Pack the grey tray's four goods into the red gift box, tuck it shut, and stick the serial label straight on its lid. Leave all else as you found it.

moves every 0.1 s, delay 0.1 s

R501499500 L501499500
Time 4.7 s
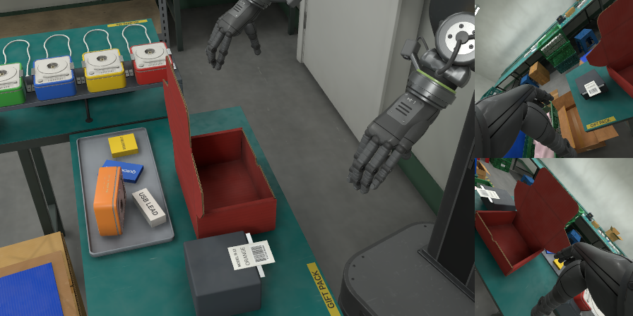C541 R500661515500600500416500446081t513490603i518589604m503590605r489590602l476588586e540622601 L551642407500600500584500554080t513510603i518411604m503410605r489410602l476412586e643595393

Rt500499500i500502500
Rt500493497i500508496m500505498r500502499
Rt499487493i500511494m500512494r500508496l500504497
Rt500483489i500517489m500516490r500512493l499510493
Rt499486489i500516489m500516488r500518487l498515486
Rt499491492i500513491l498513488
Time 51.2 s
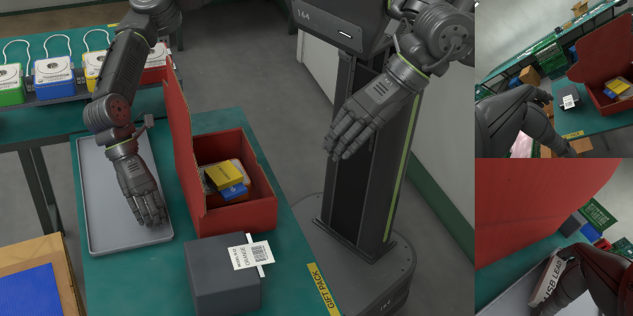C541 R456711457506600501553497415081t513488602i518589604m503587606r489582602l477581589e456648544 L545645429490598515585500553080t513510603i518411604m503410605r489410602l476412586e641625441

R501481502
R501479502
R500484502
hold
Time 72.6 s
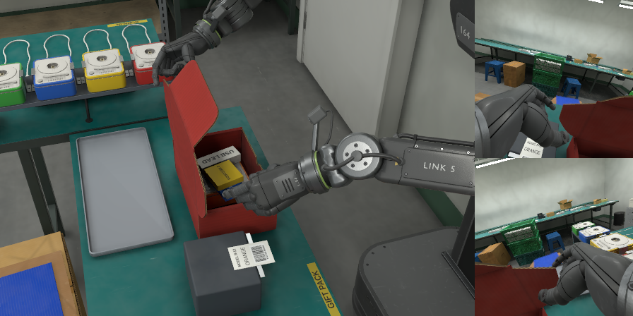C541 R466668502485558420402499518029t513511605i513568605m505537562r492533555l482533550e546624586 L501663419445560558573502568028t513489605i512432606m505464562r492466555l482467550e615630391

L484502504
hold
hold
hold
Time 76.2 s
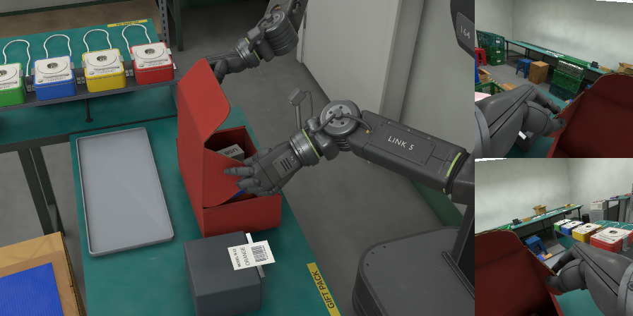C541 R482672496459558429413499549000t514534604i513547606m505537559r492533554l482533548e547635585 L499672438427558537545500589000t518470605i523457606m506464558r492467552l482467547e605645400

R520513485499505499500i503484494m500500497r500500498 L508513527500495500500i494515494m500500497r500500498l500500498
R521518490499502499500i502481493r500500498l500500498e501520491 L510518524500498500500i492515494r500500498e494511509
R520524496e504522498 L512522519
R518527500i504478492m500500498r500500498l500500498e507527502 L514525512t500489496i504520492m500499499r500499498l500499498
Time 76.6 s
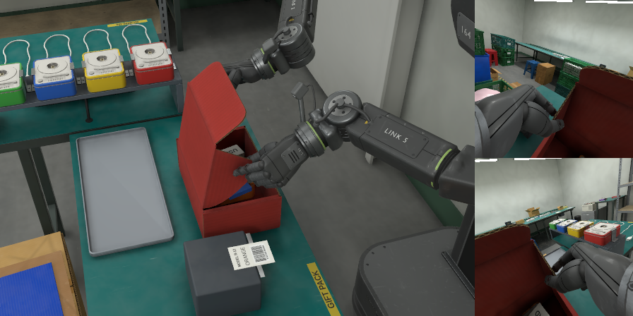C541 R488676493453557432417499556000t514534604i512553607m505537556r492533551l482533546e547640580 L503676444424557530538501593000t513470604i513451607m506464554r492467550l482467545e602649404

R516528502e509527505 L514528507
R513529503t499510497m500500498r500500498l500501498e510528506 L513528504
R510526504e510525506 L511525502t499488496m500499499r500499499l500499499
R507522503e509521505 L508521500
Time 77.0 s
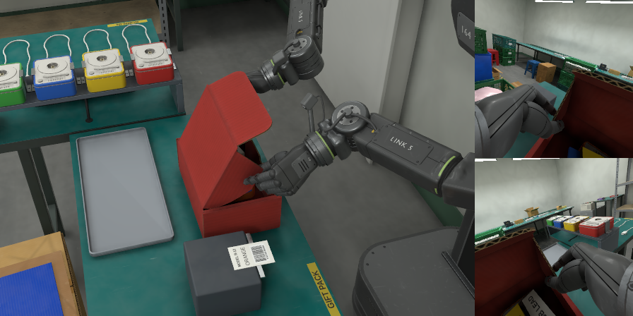C541 R493683495453557433417499556000t512533604i513552607m505537554r492533549l482534544e549648583 L507684445423557530538502593001t513470604i513451607m506463554r492466548l482466544e604653404

R504515502t501512496m500501499r500501499l500501499
L502509501
Lt500488497r500499499
hold
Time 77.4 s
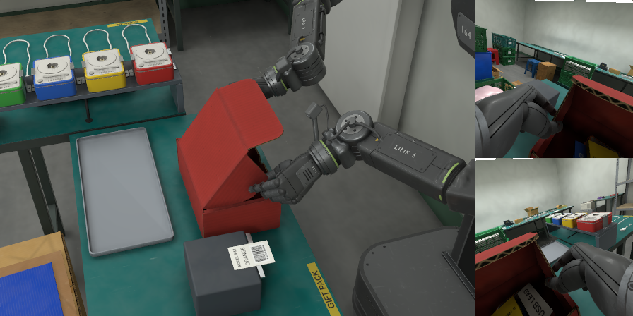C541 R494686495453557432417499556000t512532604i513552607m505538553r492534548l482535543e551652583 L508686445424557530538502593001t511470604i513452606m506462553r492465548l482465543e605654403

Ri503479493r500501499
Lt500488496
Rt501506498i502489497
R500502500t500499500i501500500r500499501
R501502501i500501500
R503501502t500499500i500502500 Lt499488497
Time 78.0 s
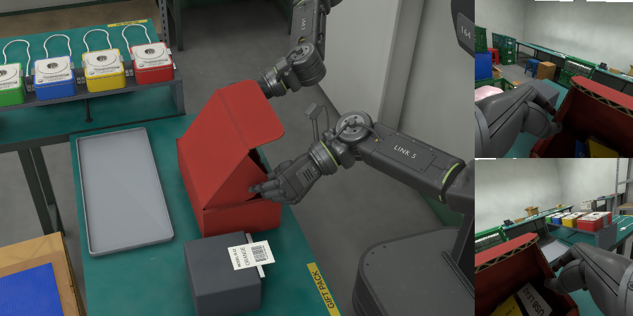C541 R494687495454557432417499556003t512530605i513553607m505538553r492534548l482535543e551652584 L508687445424557530538501593001t510471604i513452606m506462553r492464547l482465543e605654403

R505499505t500499500
R509497509t500498500i500502500
R512493514t500493499i499505498m500499503r500500503l500500502 L500502502
R515490519501497500500i499503498m500498504l500499503
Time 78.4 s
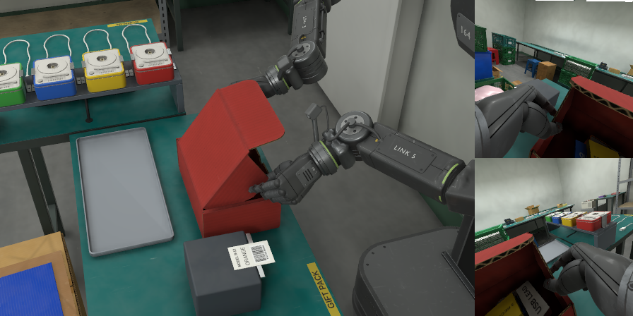C541 R495686497455557432416500555005t512528605i513555607m505538553r492534548l482535543e552652585 L508687445424557531538501592002t509472604i513452606m506462553r492464547l482465543e605654403

R511487521502493499500t500497500i499500499m500499506r500499503l501498503
R503484522503486498500i500498499m500500505r500501503l501499504
R495481521504481498500r500500503l500500503
R489479520505477497500m500501503r500501503e508467532
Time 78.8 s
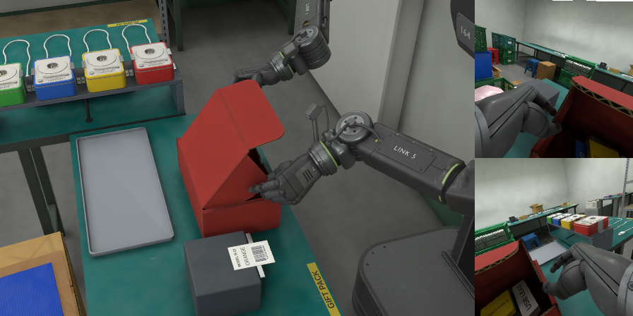C541 R498683503462559429412500548010t512524605i512556606m505536559r492534552l482533547e554648593 L508687445424557531538501592001t507471604i513453606m506462553r492464547l482465543e606654403

R486478519505475497500m500500502l500500501e507464528
R485478518506474497500m500500502r500500502l500499502
R479480511505474497500
R470483499505474497500
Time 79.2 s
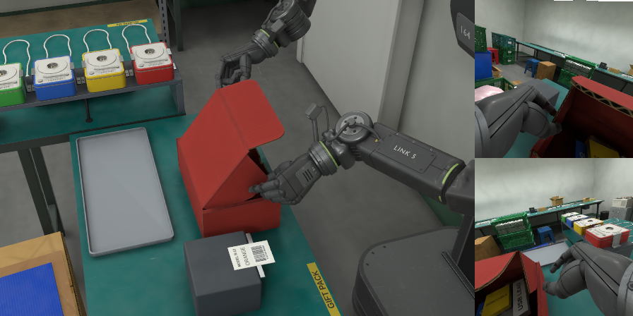C541 R495677508483565426403501522009t512524605i513555605m505536562r492534555l482533549e556638603 L508687445424557531538501592001t507471604i513453606m506462553r492464547l482465543e606654403

R460486485505475497500
R450488474505477498500e470471449
R446488466505479499500e470490437
R449490459504479500500e473510427
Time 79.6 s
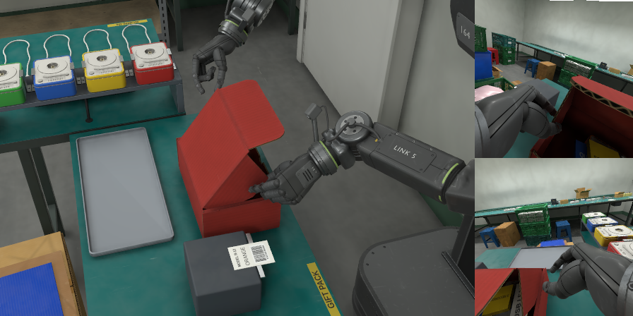C541 R480673503508570430400505493009t512524605i513555605m505536562r492534556l482532550e549626592 L508687445424557531538501592001t507471604i513453606m506462553r492464547l482465543e606654403

R463493453503479499500
R486499448502481498500
R507504445502484498500
R521507444502487498500
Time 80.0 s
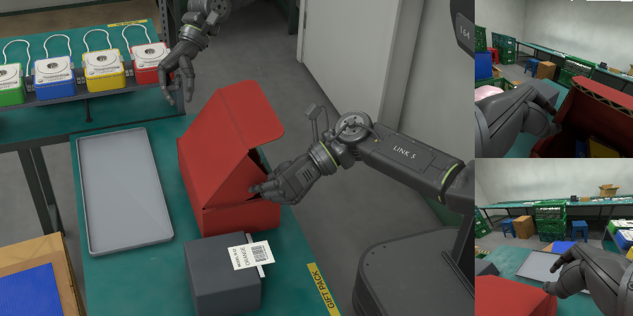C541 R471671490522572435404506474009t512524605i513555605m505536562r492534556l482532550e544631575 L508687445424557531538501592001t507471604i513453606m506462553r492464547l482465543e606654403

R525507448502490499500
R523507459502493499500
R520506471501495500500
R516506482
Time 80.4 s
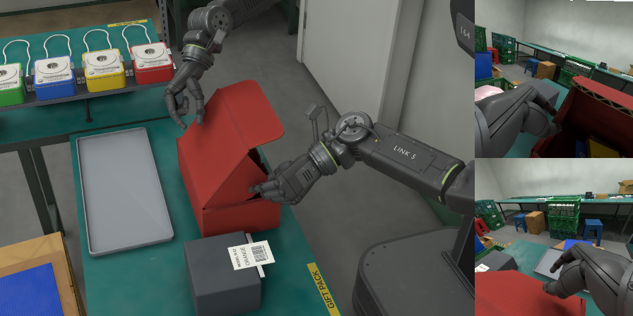C541 R479674474530574440407508464009t512524605i513555605m505536562r492534556l482532550e542633560 L508687445424557531538501592001t507471604i513453606m506462553r492464547l482465543e606654403

R513505488
R510504493e499499496
R508503495
hold
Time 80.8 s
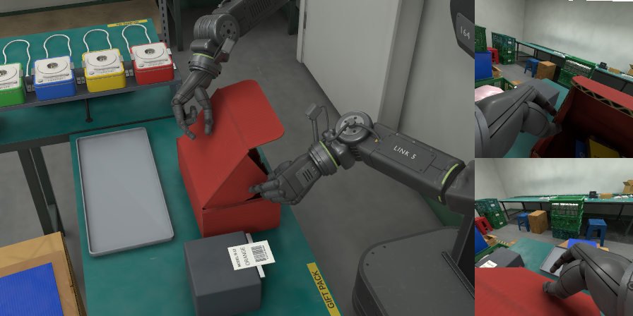C541 R482675470531574440408508462009t512524605i513555605m505536562r492534556l482532550e543633560 L508687445424557531538501592001t507471604i513453606m506462553r492464547l482465543e606654403

hold
Rt500499500
hold
Rt500498500
Lt502488497i503517494
Lt501495499i501508498
Rt500497500 L501501501t500501500i500499500
L503500501
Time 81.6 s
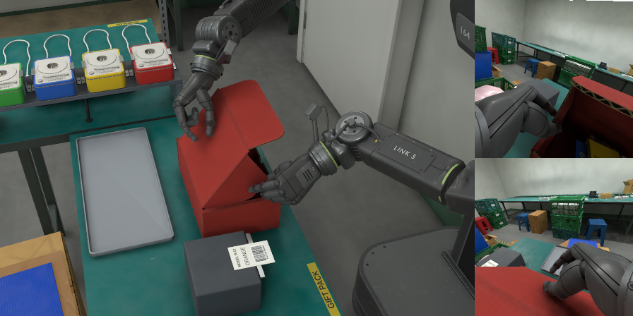C541 R483676470531574440408508462008t512525604i513555605m505536562r492534556l482532550e542633560 L508687445424557531538501592002t507472604i513453607m506462553r492464547l482465543e606654403

L505500501t500501500i500498500
Rt500497501 L509498500t500501500i500497500
L513496499t500503500i499493500
L520492497499501500500t502506500i498486499m500501504r500500503l500500501
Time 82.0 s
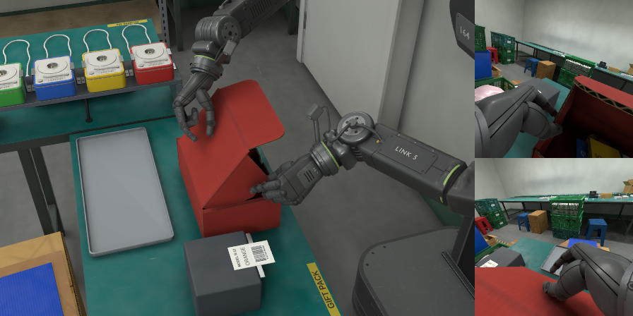C541 R483676470531574440408508462009t513524604i513555605m505536562r492534556l482532550e542633560 L509687445425557532539500592004t507474605i513452607m506462553r492464547l482465543e606654403

L526489496498503500500t504503500i499487499m500500505r500501503l500502504
L528486496495507500500t504500500i499493499m500501504r500502506l500501504
L526484497491512499500i500501499r500500504l500501502
L522482498488517499500t502499500m500500502r500500503l500500501
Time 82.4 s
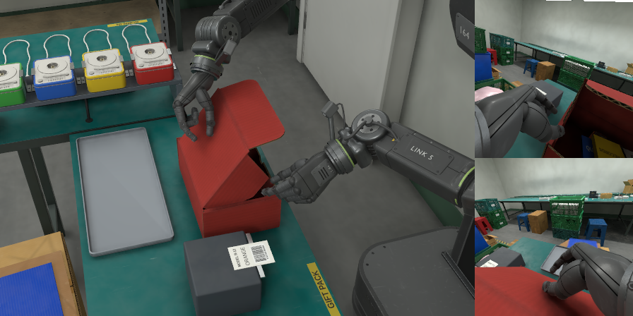C541 R483676470531574440408508462009t513524604i513555605m505536562r492534556l482532550e542633560 L517684444426559533543503590013t511477605i512441606m506463557r492466551l482467547e613651397

L520481500485519498500r500500503l501501503e519476481
L517479501484521498500r500500502l501500501e517474483
L515477504484521498500i500501500m499500502r500501502l501500503e513472486
R503500501 L507470510484521498500
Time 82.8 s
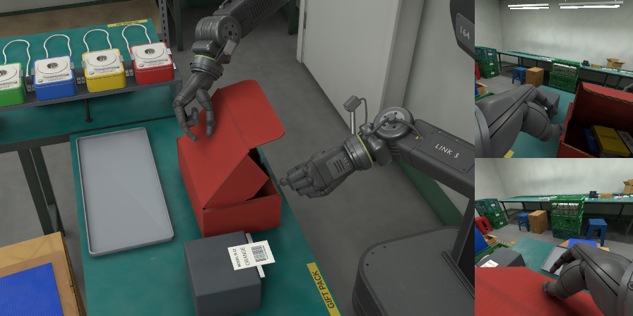C541 R483676470531574440408508462009t513524604i513555605m505536562r492534556l482532550e542633560 L523679443433564537558514580011t512477605i512444606m506463559r492466554l482467549e618646392

R504501502 L498463516484521499500m500500502
R505502503500501500500 L489456522484521499500m500500502
R505503503 L484453526484521499500
R505503503 L484459532485520498500
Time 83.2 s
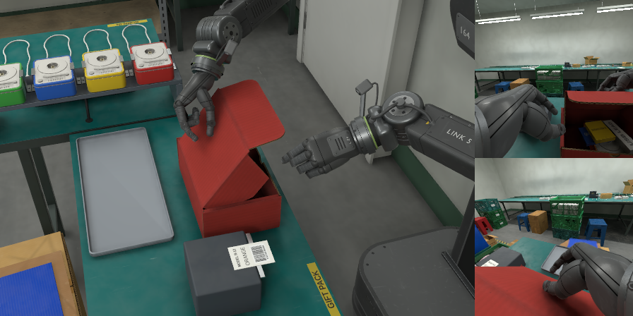C541 R483676470531574440408508463008t513526604i513555605m505536562r492534556l482532550e542633561 L523667448444573539576527559010t512477605i512444606m505463561r492466555l482467550e617635390

R506503503t499495501 L487471538486519498500m500500501e471474512
R506503502t498495501 L492491547488517499500
R506503502 L496510555489514499500
R506503502t497494501 L500525554491511502500
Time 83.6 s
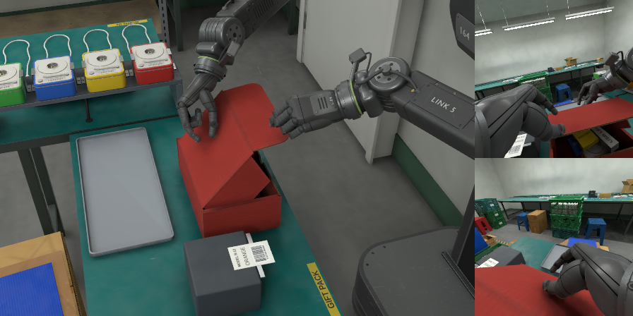C541 R484677471531574440407508463007t514526604i513555605m505536562r492534556l482532550e542633562 L519659458453579538586532540010t512477605i512444606m505463562r492466555l482467550e610629393

Rt497493501 L502533546492508506500
R504502502 L503535530493505512500e486532517
R504502502t497492501 L503534516493502517500e497537511
L501533506493501521500e504539508
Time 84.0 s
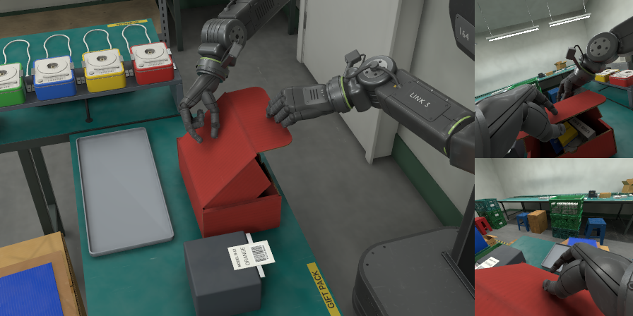C541 R485678471531573439407508463008t514525604i513555605m505536562r492534556l482532550e542633563 L519668473452581535588540527010t512477605i512444606m505463562r492466555l482467550e601635400

R504501501 L499532502493500523500
R504502501t498495500 L495532499493500522500
R504502501 L491531498494500520500
R504502502 L489528497495500516500t501498500
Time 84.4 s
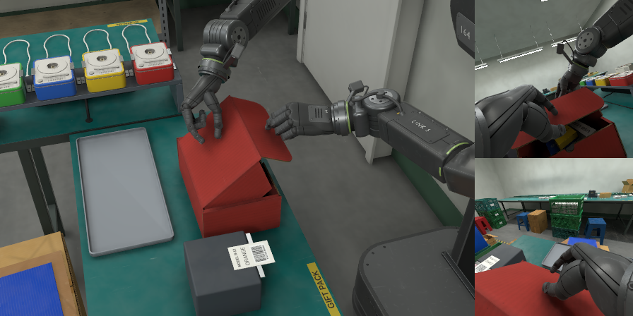C541 R486678471530574440407508463011t512523605i513555605m505536562r492534556l482532550e543633564 L518677474435570529576561523011t512478605i513445605m505463562r492466555l482467550e603648403

R503502501t498497501 L487523496497500511500i500498500
R503502501t499498501 L487519496498500507500t500499500
R504503501t499499501 L487516496499500505500e497509508
R505505502t500501500 L490516496499500503500i500496501
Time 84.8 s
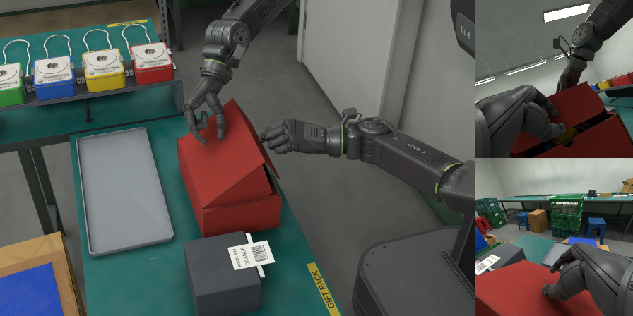C541 R487679472530574440407508463013t511520605i513555605m505536562r492534556l482532550e543633564 L514685473425561527566573520008t513476605i513448605m505463562r492466555l482467550e604657407

R507507502 L495516498499500502500i499495501
R508509503t501501500 L500517499
R509511503t500501500 L504517500i499494501
R508511502t500501500 L505515500i499494501
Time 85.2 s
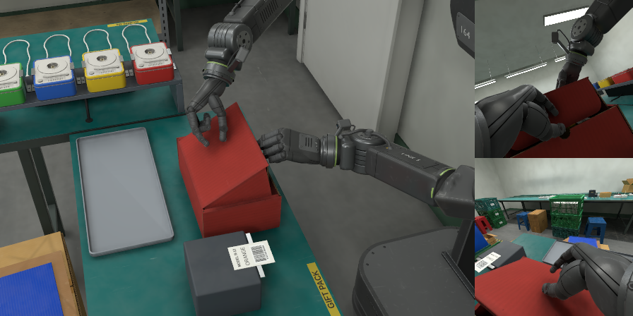C541 R488681472530574440407508463011t512522605i513555605m505536562r492534556l482532550e543633566 L512690473424559526564574519008t513476605i513447605m505463562r492466555l482467550e604659408

R507510502 L505512500
R505507500 L503507500
R504505500 L502504499i498494501
hold
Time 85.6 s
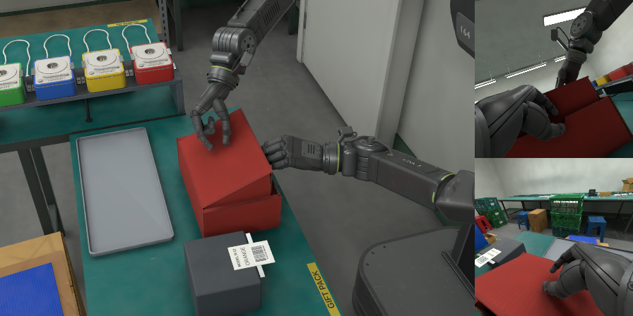C541 R490684473530574440407508463009t513525605i513555605m505536562r492534556l482532550e543634567 L514694473424559526564574519009t513476605i513446605m505463562r492466555l482467550e605661409

hold
Rt498498500
hold
L501499497t500504500i499490501
R503503499t497497500 L507497495t500506500i499487501
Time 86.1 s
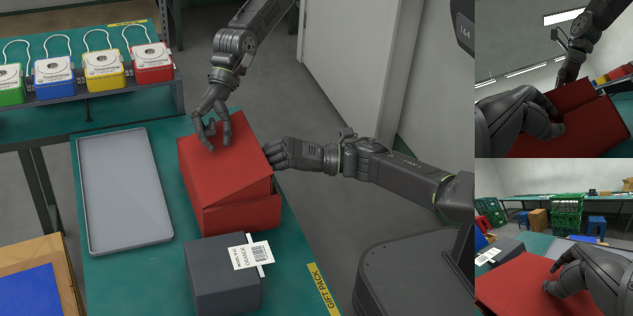C541 R490684473531573440407508463008t514525604i513555605m505536562r492534556l482532550e543634567 L514694473424559526564574519009t513476605i513445605m505463562r492466555l482467550e605662409

R504506499 L514496491i499486501
R506510500 L524494486i499487501e516494483
R507513500 L531493478499499501500i499490500e523492477
R508514501t497496501 L534493465498497503500e530489473
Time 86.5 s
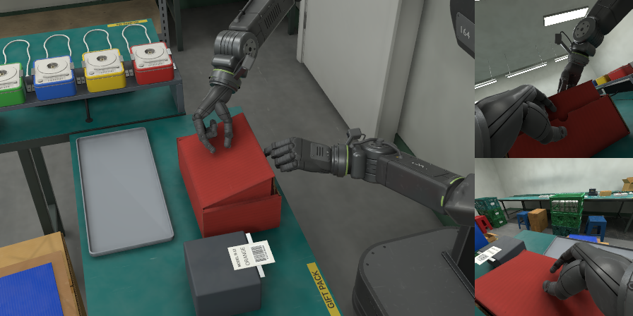C541 R491686473531574440407508463008t513525604i513555605m505536562r492534556l482532550e543635567 L519694471424559526564574519020t512482605i512434606m505463562r492466555l482467550e607661406

R510512502 L534494454496496505500i500504500e537488471
R512509504 L532494444494495507500i501508500e541486471
R514506506 L530495438493495508500e543484472
R516505506t498496501e500493508 L528496435492494509500e543483475
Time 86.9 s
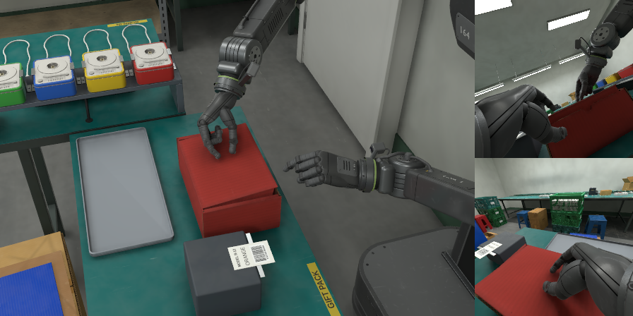C541 R494690474531574440407508463009t512524604i513555605m505536562r492534556l482532550e543636569 L529692456420556520559579518020t512482605i512436606m505463562r492466555l482467550e618657397

R516504506 L525497434492494509500e540483479
R515504506 L517501435492494508500i500501500
R513505506 L506505437492495508500
R510506504i500499500 L490510443494495506500
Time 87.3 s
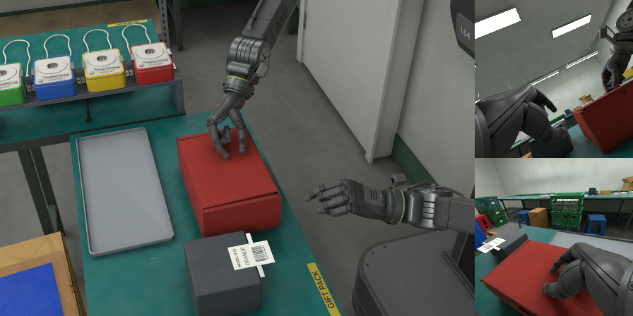C541 R498691475530574439407508463011t512522605i513556605m505536562r492534556l482532550e543633572 L536691435414550511551585514018t512482605i513439606m505463562r492466555l482467550e631652390

R506506503t500501500 L477513451495496505500
R503506502t501502499 L467513464
R502505501t502503499 L464510475e475507510
Ri499498500 L468506485e475505510
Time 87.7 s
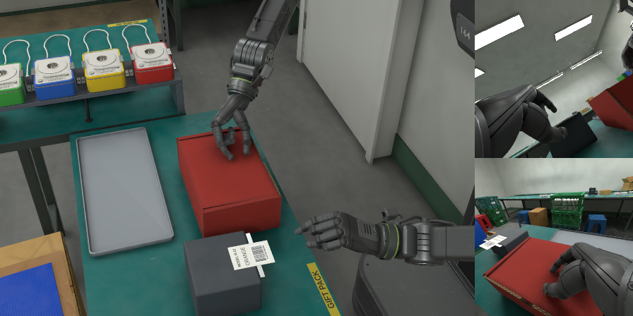C541 R500692476530574439407508463011t511523605i513555605m505536562r492534556l482532550e544633573 L528695420411545505545588512018t512482605i513439606m505463562r492466555l482467550e632652390

Rt501501500 L475503492
R502503501501500499500 L484501496
hold
hold
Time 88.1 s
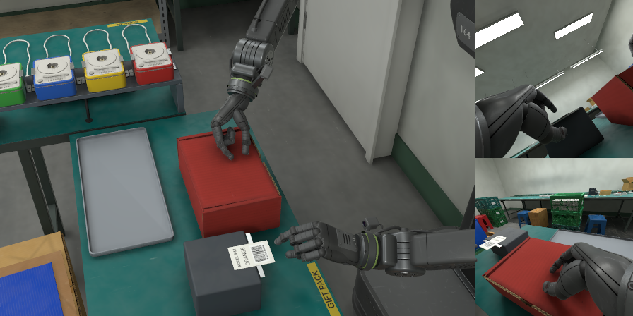C541 R500692476530573439407507463009t512524604i513555605m505536562r492534556l482532550e544633573 L521696417411545505545588512018t512482605i513439606m505463562r492466555l482467550e625653392

R503504501
Ri498499500
hold
Ri498498500 Lt500499500i500503500
R502502501 L496499500t500495500i500507500
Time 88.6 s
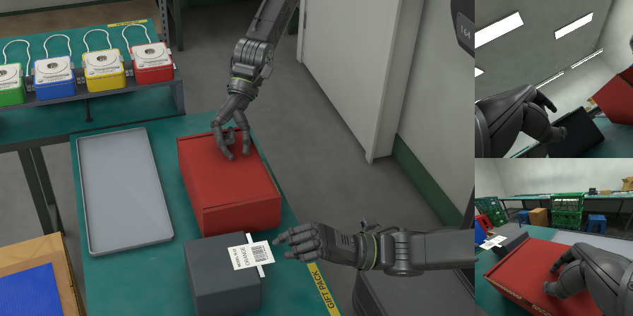C541 R500692476530573439407507463009t512524604i513555606m505536562r492534556l482532550e544633573 L520696416411545504545588512018t512482605i513439606m505463562r492466555l482467550e625654393

R502500501 L490499499
R500496501501499500500 L485499498t500495500i500507500
R498492501501498501500 L483499497t500495500i500507500
R493488501501496504500 L485499497t500495500i501507500
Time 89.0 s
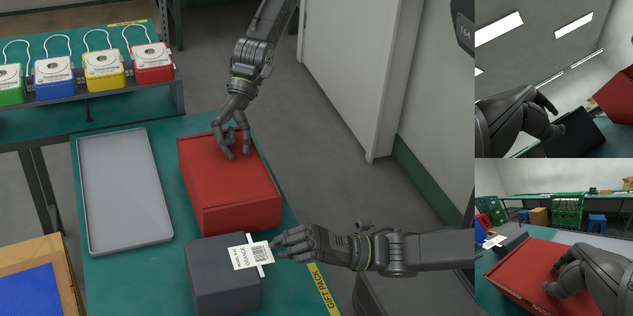C541 R499692476531574440408508462008t512524604i513554606m505536562r492534556l482532550e544633573 L516696416411545505545588512008t513476605i513447606m505463562r492466555l482467550e622654394

R489486501502494506500i499500499 L489499498t500495500i501507500
R485487501503492508500i500501500 L494499499t500495500i501507500
R483488501503491509500 L497499499t500495500i501507499
R482489501502491510500i500501500 Lt500495500
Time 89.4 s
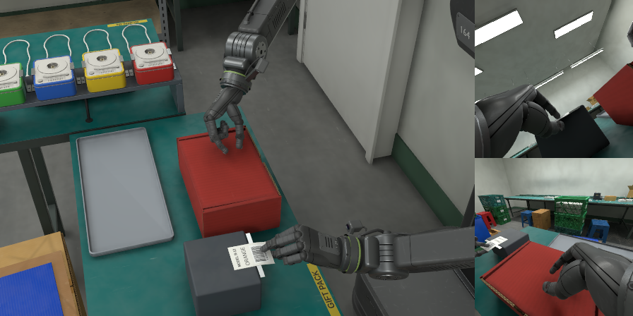C541 R495688476529578445410502456009t512524604i513554606m505537562r492534556l482532550e544634572 L513696415411545505545588512000t513471605i514455606m505463562r492466555l482467550e620655395

R482490501502491510500 L499499500i500503499
R482489501502491510500 Lt500495498i501506498l500500499
R482489501503491510500 Lt501490496i502511496m500500498r500500498l500500498
R482489501503491510500 Lt501487495i502513495m500500497
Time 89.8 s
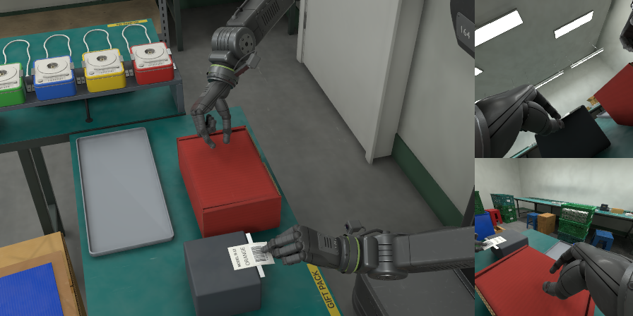C541 R490685477527582449415495448009t512524604i513554605m505537562r492534556l482532550e544636570 L513696415411545504545588512000t513470605i514457605m505463562r492466555l482467550e620655395

R482489501503491510500 Lr500500497l500500498
R484491501502493508500 L500499501m500500497l501500498
R487493500502494507500 L500498501m500500497r500500498
R492495500501496505500 L499495500t502488496r500500498l500500498
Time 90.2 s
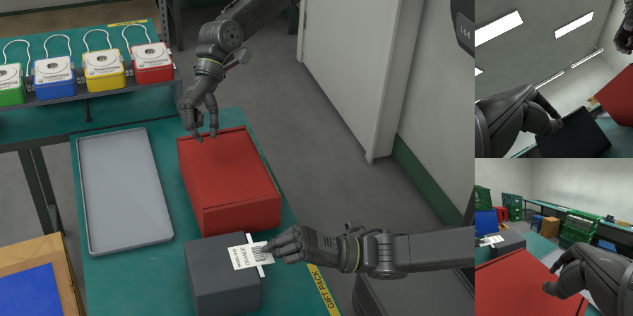C541 R484682477523586454421489440009t512524604i513554605m505537562r492534556l482532550e543637565 L513696415411545504545588512000t513469604i514459605m505463559r492467552l483467547e620655395

L498492500
L496488499m500500497r500500498l500500498
L494484499
L493480499r499500498l500499498
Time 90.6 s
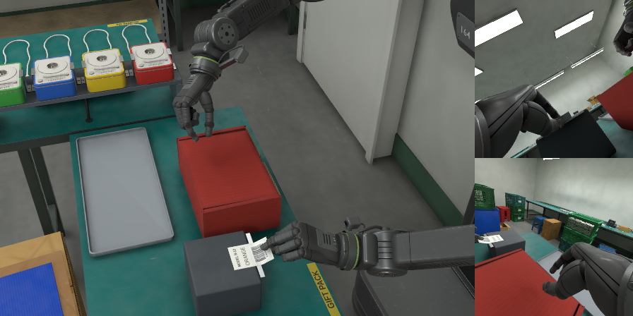C541 R482681477521587455423487438009t512524604i513554605m505537562r492534556l482532550e543638563 L512693415411545504546588512000t513468604i514460605m505463555r492467550l482467545e620653394

L492476499t501490496m500500498
L493474499
L496474500m500499498r500499499l500499499e500487495
L500476501
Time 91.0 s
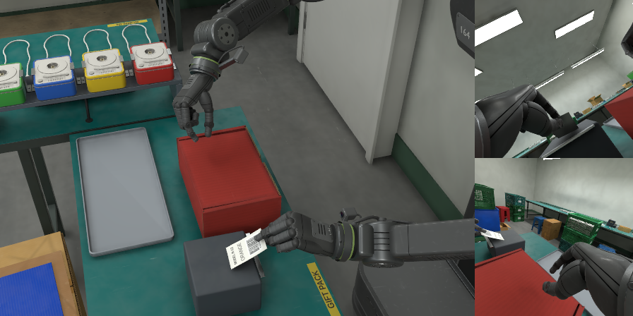C541 R482682477521587455423487438009t512524604i513554605m505537562r492534556l482532550e543638563 L509687414411545504546588512000t513468604i514460605m505463553r491467549l482466544e620651393

L501480501
L501486501
Li502510496r500499499
hold
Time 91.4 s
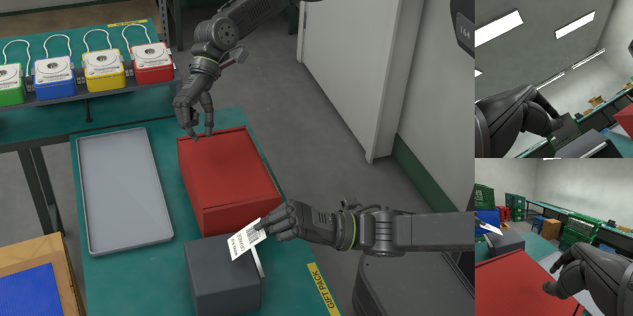C541 R482681477521587455423487438009t512524604i513554605m505537562r492534556l482532550e543638564 L509681414411545504546588512000t513468604i515460605m505462552r492466548l482465543e621647392

hold
L500497510501499500500
L498496522502498500500
L496494541503497500500
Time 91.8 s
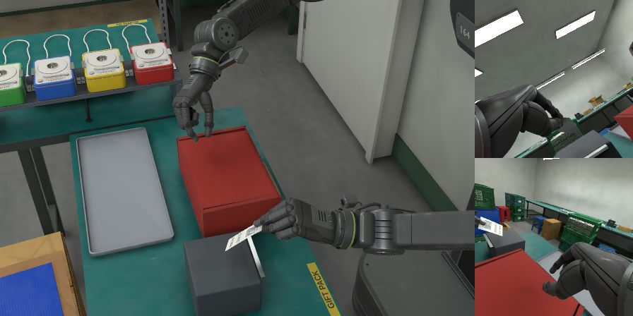C541 R482681477521587455423487438009t512524604i513554605m505537562r492534556l482532550e543638564 L509680415411545504545588512000t513467604i518460605m505462552r492465547l482465543e621647392

L494493556504496499500e477509514
L492492566505496499500t503490497r500499499e470510519
L491491570505496498500e465511524
L489495571505496498500e462515530
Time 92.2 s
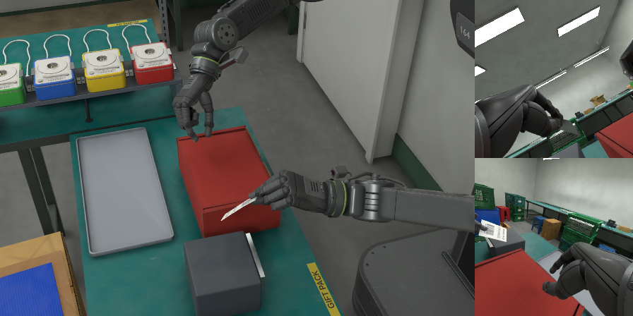C541 R482681477521587455423487438009t512524604i513554605m505537562r492534556l482532550e543638564 L507678432411546503545587518000t512467603i518461605m505462552r492465547l482465543e616650395

L486498570505496499500t505490496i499510495e460517536
L483502569504497499500e459518542
L481504566503498499500e461518545
L483506557502498499500t507490497i502508497e467515543
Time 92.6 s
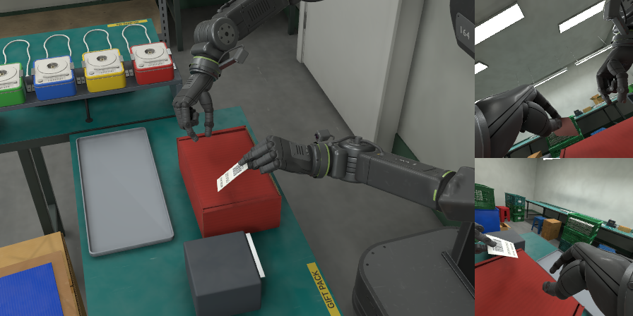C541 R482681477521587455423487438009t512524604i513554605m505537562r492534556l482532550e543638564 L502678454412547501546585525000t511467603i514460604m505462552r492464547l482465543e604655405

L487506545e475512536
L492505530501499500500e483508526
L496504518i501510495
L498503509
